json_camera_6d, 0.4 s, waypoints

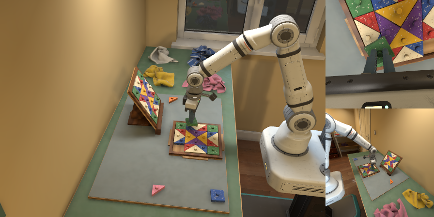R 134 46 1376, -1 81 59, -32 55 -77, 12. Base. Camera 925, 2 -81 -58
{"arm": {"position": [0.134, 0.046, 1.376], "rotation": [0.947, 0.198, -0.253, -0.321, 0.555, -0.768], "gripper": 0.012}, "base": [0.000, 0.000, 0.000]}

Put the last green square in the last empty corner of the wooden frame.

{"arm": {"position": [0.088, 0.099, 1.305], "rotation": [0.882, 0.289, -0.372, -0.470, 0.511, -0.720], "gripper": 0.008}, "base": [0.000, 0.000, 0.000]}
